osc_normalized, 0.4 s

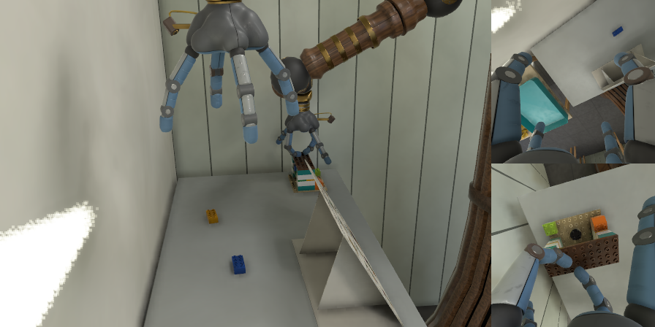R 291 -692 114, 0 0 -100, 95 30 0, 13, tips 0 -16 163, 145 0 158, 0 16 163, -146 0 158. L 773 151 551, 0 0 -100, 0 -100 0, 195, tips 0 110 179, 110 0 179, 0 -110 179, -110 0 179. Camera 964 912 769, -25 -90 -37, -96 28 -5

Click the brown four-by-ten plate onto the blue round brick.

[-0.051, -0.248, -0.023, 0.000, 0.000, 0.000, 0.87, 0.000, 0.000, 0.000, 0.005, 0.000, -0.008, 0.000, 0.000, 0.000, 0.013, 0.011, 0.006, -0.003, 0.023, -0.001, 0.000, 0.000, 0.000, -1.00, 0.000, 0.000, 0.000, 0.000, 0.000, 0.000, 0.000, 0.000, 0.000, 0.000, 0.000, 0.000]
